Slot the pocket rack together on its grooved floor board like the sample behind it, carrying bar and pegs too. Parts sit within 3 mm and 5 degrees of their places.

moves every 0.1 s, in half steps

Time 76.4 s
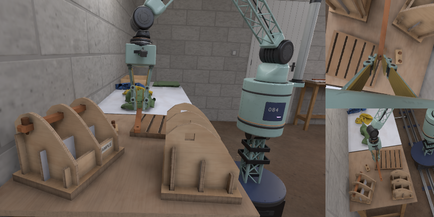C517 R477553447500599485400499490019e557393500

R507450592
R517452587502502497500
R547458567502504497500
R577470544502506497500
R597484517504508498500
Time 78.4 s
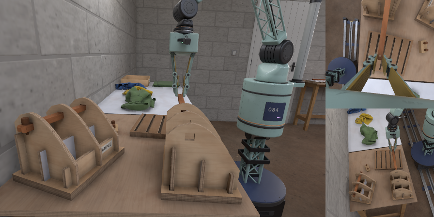C517 R520541460499599486400500503019e585365508

hold
hold
R498500496
R499500492
R500500487
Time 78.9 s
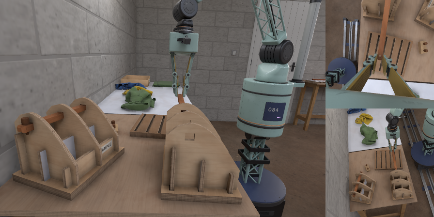C517 R520541459500599486400500503019e585365507

R500500483
R499500477
R499500472
R499500474
R500500483
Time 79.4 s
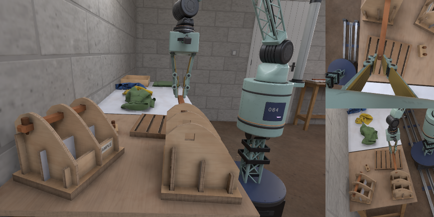C517 R520541452499599486400500503019e585366504

R500500493
hold
R500500500
hold
R500500497
R500500480
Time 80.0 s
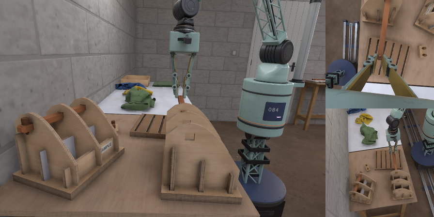C517 R520541452499599486400500503019e585367503

R500500460
R499500437
R498500422
R498500419
R498500422
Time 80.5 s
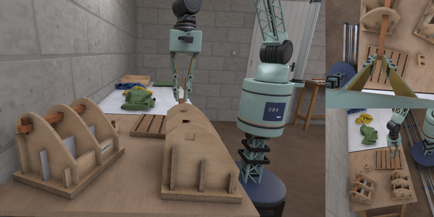C517 R519541435500599487400500503019e585371494

R498500422
R498500419
R498500422
R498500426
R499500434
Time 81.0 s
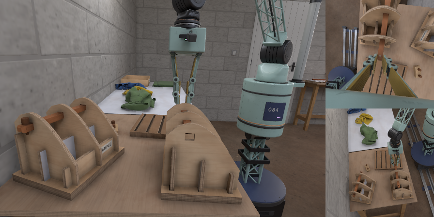C517 R519541414500599487400500502019e585377482

R500502443
R501500456
R498500469
R497500483
R500500490
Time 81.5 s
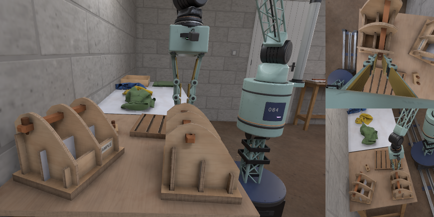C517 R518541404500599487400500503019e585381477

R501500496497500500500
R500500497
hold
hold
hold
R500500500500500500510
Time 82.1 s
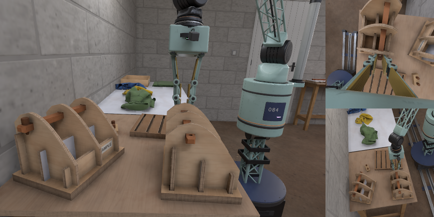C517 R518541403499599486400500502019e585381477

hold
hold
hold
R500496500
R500480500
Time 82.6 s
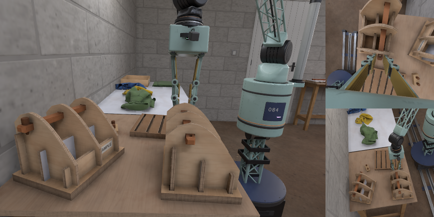C517 R518541403499599486400500502029e585381477

R500458500
R498430503
R488420509
R461448526503496500500
R429492542506492499500
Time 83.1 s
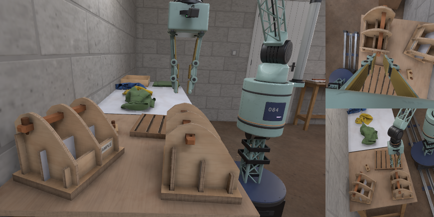C517 R515525405499599486400499501029e588375482

R412526552507490498500
R412536555506490499500
R414542553504490501500
R414544553506490502500
R414542553505492504500
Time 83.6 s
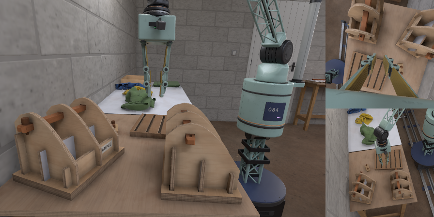C517 R492534419502600491400501492029e572387485

R415542551505492504500
R415540554505490504500
R415542551505490504500
R415542551506492505500
R416542552506492505500
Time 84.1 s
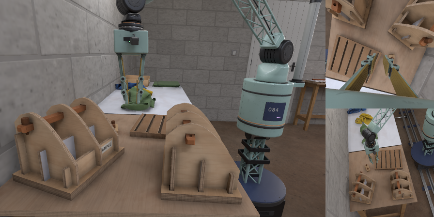C517 R469544433502600496401501483029e556402489

R418540551505490504500
R421538549504492505500
R434536538504494505500
R450534530504494505500
R469528519
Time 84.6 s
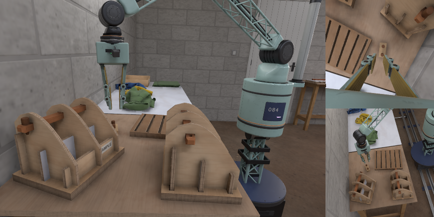C517 R450554445502600499403502476029e543417493

R486524509
R495518504
R497516500
R500510500
hold
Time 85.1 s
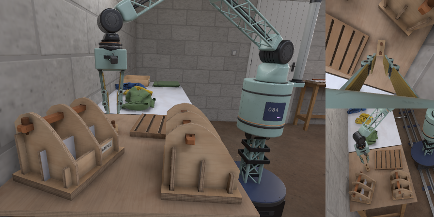C517 R448559446500600500403500476029e542419493

R500500500
hold
hold
R498506499500496500500
R497516498500494500500
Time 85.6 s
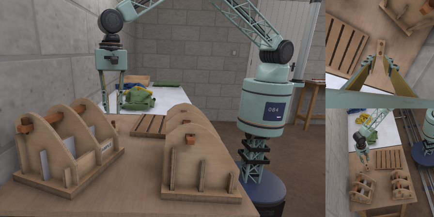C517 R448560446500600500403500474029e542419493

R497538498
R498552499500498500500
R500548500
R500532500
R500512500
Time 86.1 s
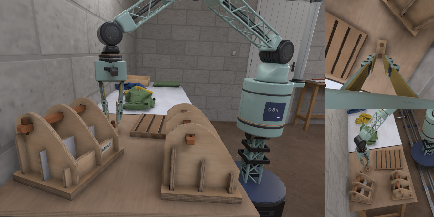C517 R448570446500600500404500472029e539426491

hold
hold
hold
R500500500500500500470
hold
hold
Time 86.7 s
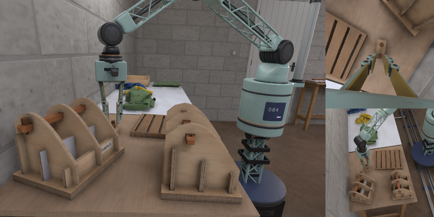C517 R448570446500600500404500472026e539426491

hold
hold
hold
R500498500
R500482500
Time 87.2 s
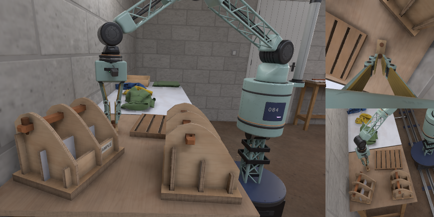C517 R448570446500600500404500473014e539426491

R503460500
R513434492500502500500
R529422481
R551428468501506498500
R569442457502508497500
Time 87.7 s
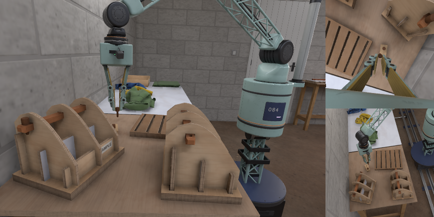C517 R456553441499600499403499476014e546413491

R580454450502510497500
R583456449501510498500
R583456449501510498500
R583456449501510496500
R581456451501510496500
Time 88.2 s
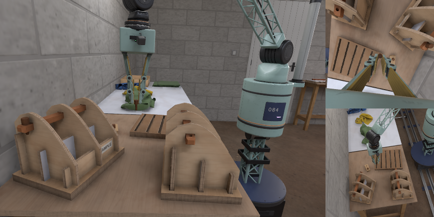C517 R478541427499600500401499485014e562397485

R581456451501510496500
R582456449500510497500
R581456448500510497500
R582456449500510497500
R580456450501510496500
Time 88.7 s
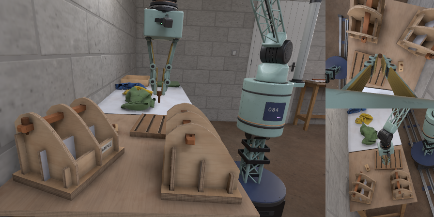C517 R500529414498600500400498495014e578385480

R579458451501508496500
R573460455500508497500
R564468460500508497500
R551480468500506497500
R532496477500504497500
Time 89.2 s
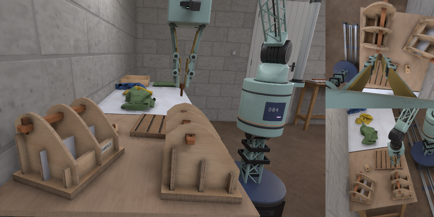C517 R517521403499600500400499502014e590378476

R518508489
R506514495
R501514498
R500510500
R500508500
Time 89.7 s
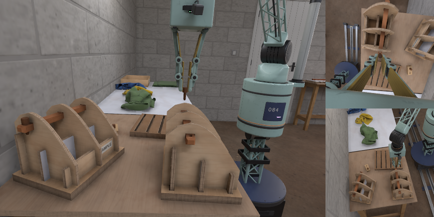C517 R518524402500600500400500502014e590379475

hold
hold
hold
R500512500
R500522500
R500526500
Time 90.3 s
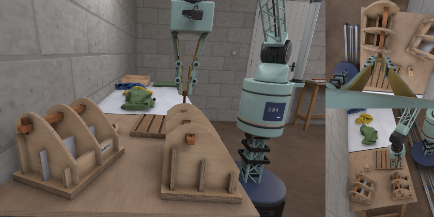C517 R518527402500600500400500502014e589380474

R500522500
R500520500
R500518500
R500514500
R500514500
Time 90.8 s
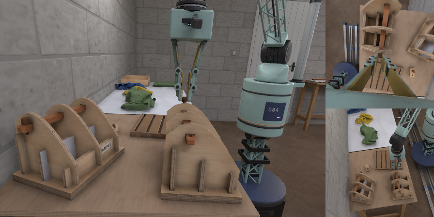C517 R518532402500600500400500502014e588382472

R500520500
R501522498
R501520498
R500516500
R500512500
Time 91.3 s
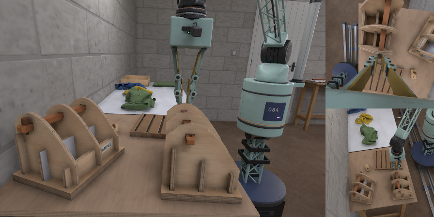C517 R518537402500600500400500502014e587384471

R500508500
hold
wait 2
R500500500500502500515
hold
hold
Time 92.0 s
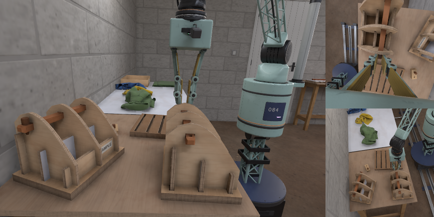C517 R518537402500600500400500503022e587385471

hold
hold
hold
R500490500
R500472500
R492448504500498500500
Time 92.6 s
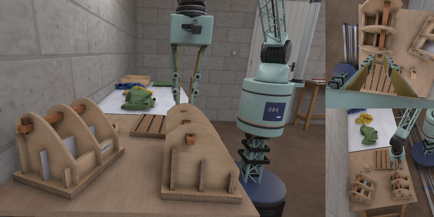C517 R518533402499600500400499503030e587384472

R480430510501496498500
R457448518501494498500
R431494529501492498500
R414534536500490500500
R409548539500488500500
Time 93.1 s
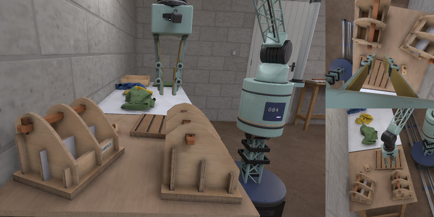C517 R503529409500600500400500495030e581385476

R410546541500488500500
R407548538499488502500
R410548538499488502500
R411544539499488504500
R410548538499490504500
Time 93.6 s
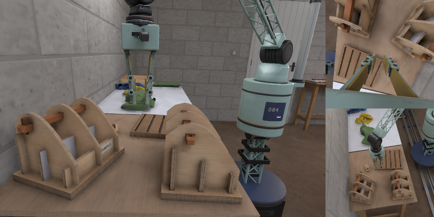C517 R478541419502600500401502484030e564399479

R411546539499490504500
R413546537499488504500
R415544537499488504500
R425542531499490504500
R439538525500492503500
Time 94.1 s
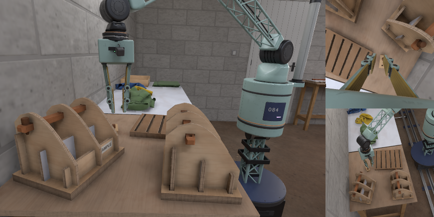C517 R457553429502600500403502474030e549416483

R458534516
R477528511499498504500
R489520504
R497516500
R498514499
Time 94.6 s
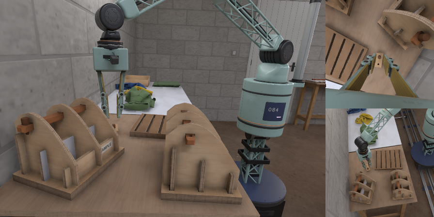C517 R452559431500600500404500473030e544423484

R502508501
hold
hold
hold
hold
R500526497
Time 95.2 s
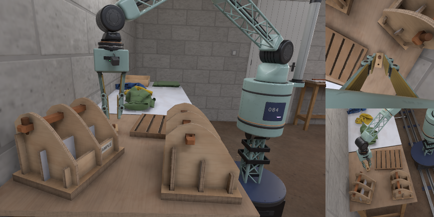C517 R452559431500600500404500473030e544423484

R500550497
R498560499
R502544501
R500524500
R500508500
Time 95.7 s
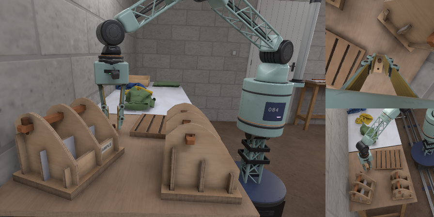C517 R452571430500600500404500473030e542430482

hold
hold
R500502500500500500470
R500500500
hold
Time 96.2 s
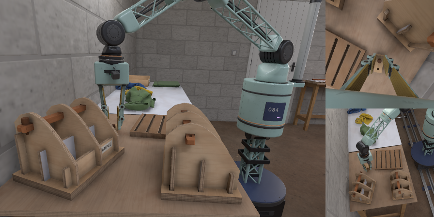C517 R452571431500600500404500473026e542429482

hold
hold
hold
R500498500
R500480500
R501460498
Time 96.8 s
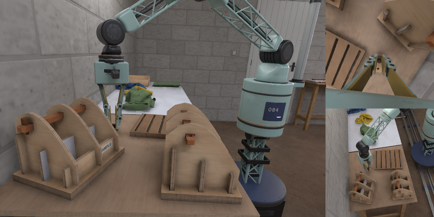C517 R452569431500600500404500473014e542428483

R510434487
R520426473501502498500
R539430451501506498500
R553446432501506498500
R558458421503506500500
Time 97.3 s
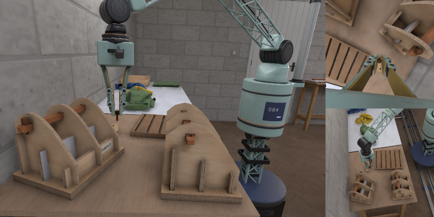C517 R460552421500600499403499476014e550418479

R560460420501508498500
R558460421500508497500
R559460424498508499500
R560460422498508499500
R558462421498508499500
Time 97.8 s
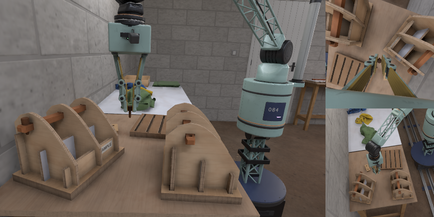C517 R476541400499600500401499483014e562413468

R558462421500508497500
R560460422500508497500
R560460422498508499500
R558460421498508499500
R558460421498506499500
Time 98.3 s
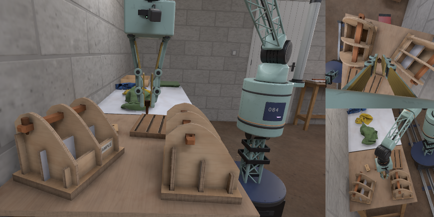C517 R492530378500600500400500491014e572411458

R558462421498506499500
R561468421498508499500
R561474421498508499500
R558478421498508499500
R556482424498508499500
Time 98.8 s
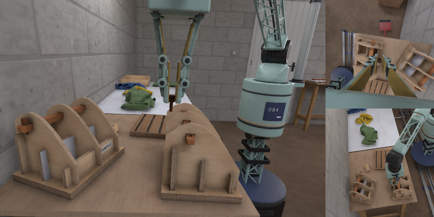C517 R508521357499600500400499498014e582415447

R549490434498506499500
R538498449498504499500
R524508468498504499500
R513514482
R505514494
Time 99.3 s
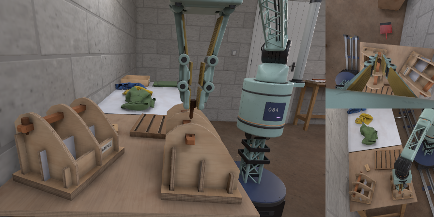C517 R517522345500600500400500503014e586421439

R501514498
R500512500
R500506500
R500502500
hold
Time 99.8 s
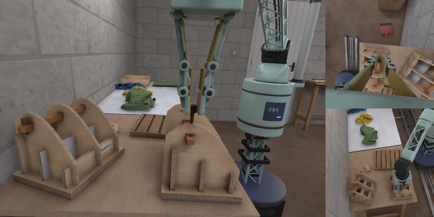C517 R517524345500600500400500503014e586421439

R500502500
hold
hold
R500510500
R500522500
R498528499
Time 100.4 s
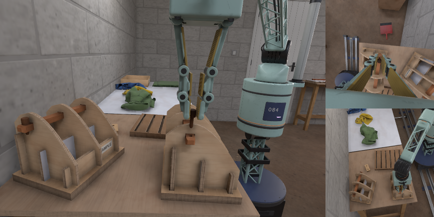C517 R517527345500600500400500503014e585422439

R498524499
R500518500
R500516500
R500514500
R500516500
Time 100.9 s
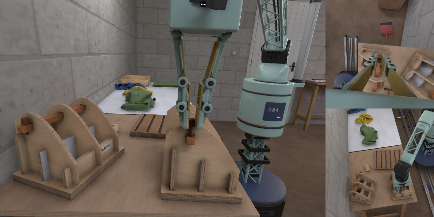C517 R517532345500600500400500503014e585424438

R502520501
R500522500
R500520500
R500516500
R502510501
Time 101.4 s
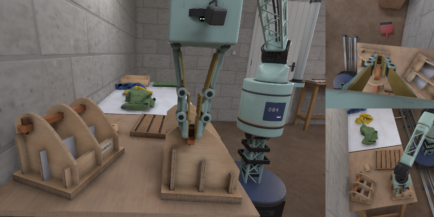C517 R517537345500600500400500503014e585425438

R500506500
hold
hold
R500500500500500500530
hold
hold
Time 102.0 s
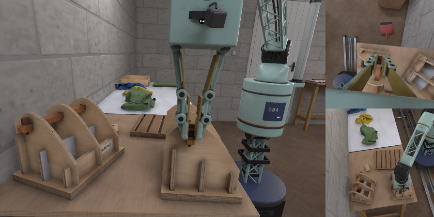C517 R517538345500600500400500503021e585425438

hold
hold
hold
R501490498
R501472498
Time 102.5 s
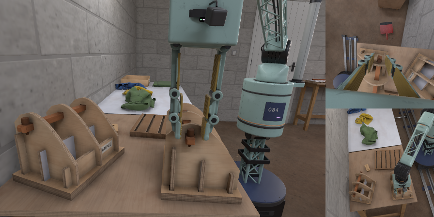C517 R517536345500600500400500503044e585425438

R502446501
R504422508
R509412514
R515418521
R518432523
